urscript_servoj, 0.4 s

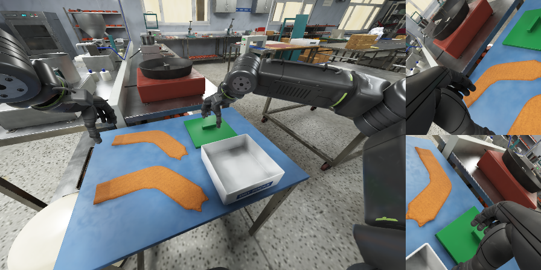R joints 114 45 -98 107 87 -64 39, 534 -109 988, 0 1 -100, 89 45 0, 65, tips 13 0 105, 18 77 106, 3 78 105, -10 78 102, -24 80 89. L joints 152 54 -124 124 95 -68 59, 452 190 1046, 3 2 -100, -100 9 -2, 65, tips 13 0 105, 18 -77 106, 3 -78 105, -10 -78 102, -24 -80 90. Torso joints 579. Base. Camera 137 -14 1259, 76 -12 -64, -16 -99 0
servoj([1.9969, 0.7834, -1.7061, 1.8627, 1.5172, -1.1134, 0.6796]) # right
rq_move(49) # right
set_thumb([0.013, 0.000, 0.105]) # right
set_index([0.018, 0.077, 0.106]) # right
set_middle([0.003, 0.078, 0.105]) # right
set_ring([-0.010, 0.078, 0.102]) # right
set_little([-0.024, 0.080, 0.089]) # right
servoj([2.6590, 0.9406, -2.1728, 2.1580, 1.6549, -1.1903, 1.0368]) # left
rq_move(50) # left
set_thumb([0.013, 0.000, 0.105]) # left
set_index([0.018, -0.077, 0.106]) # left
set_middle([0.003, -0.078, 0.105]) # left
set_ring([-0.010, -0.078, 0.102]) # left
set_little([-0.024, -0.080, 0.090]) # left
set_torso([0.579])
set_base([0.000, 0.000, 0.0000])

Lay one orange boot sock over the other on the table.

servoj([1.9184, 0.6927, -1.7071, 1.8084, 1.4897, -1.0300, 0.6130]) # right
rq_move(71) # right
set_thumb([0.013, 0.004, 0.105]) # right
set_index([0.018, 0.074, 0.106]) # right
set_middle([0.003, 0.076, 0.105]) # right
set_ring([-0.010, 0.075, 0.102]) # right
set_little([-0.023, 0.076, 0.091]) # right
servoj([2.4224, 1.0614, -2.1593, 2.0397, 1.5367, -0.9165, 0.4543]) # left
rq_move(72) # left
set_thumb([0.013, -0.007, 0.105]) # left
set_index([0.018, -0.074, 0.106]) # left
set_middle([0.003, -0.075, 0.105]) # left
set_ring([-0.010, -0.074, 0.102]) # left
set_little([-0.024, -0.076, 0.091]) # left
set_base([0.000, 0.000, -0.0001])
